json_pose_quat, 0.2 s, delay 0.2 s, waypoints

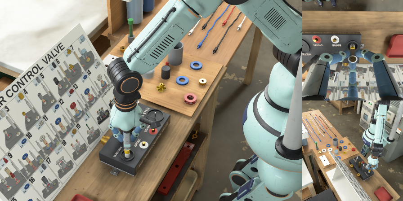R 355 381 126, 0 0 -100, 51 86 0, 17, tips 0 -16 146, 14 8 146, -16 9 146. Base. Camera -49 1047 1067, 31 -63 -71, -89 -45 1
{"arm": {"position": [0.355, 0.381, 0.126], "rotation": [0.000, 0.262, 0.965, 0.002], "gripper": 0.017, "thumb": [0.000, -0.016, 0.146], "index": [0.014, 0.008, 0.146], "middle": [-0.016, 0.009, 0.146]}, "base": [0.000, 0.000, 0.000]}

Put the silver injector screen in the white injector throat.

{"arm": {"position": [0.355, 0.380, 0.115], "rotation": [0.000, 0.262, 0.965, 0.003], "gripper": 0.003, "thumb": [0.000, -0.008, 0.143], "index": [0.003, 0.002, 0.141], "middle": [-0.006, 0.003, 0.141]}}
